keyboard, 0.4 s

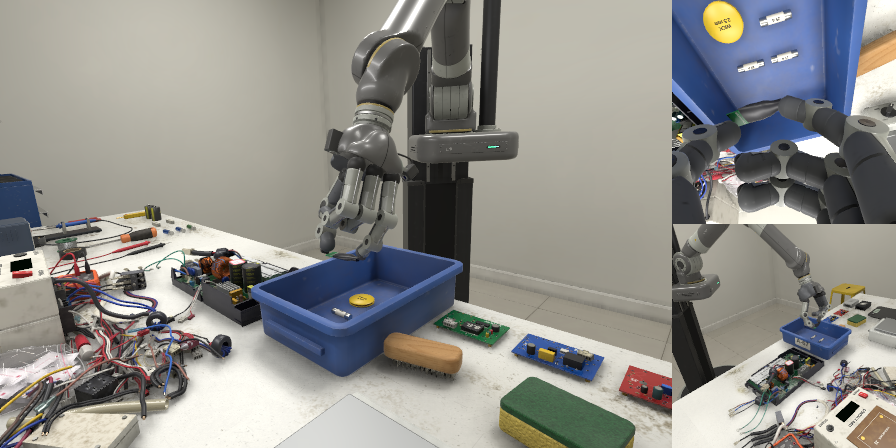R 6 156 540, -27 91 -32, 48 -16 -86, 7, tips 0 -54 173, 30 4 174, 0 -24 130, -30 -24 130. Camera 293, -1 23 97, 100 5 0

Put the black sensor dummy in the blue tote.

> d19 f8 w6 x7
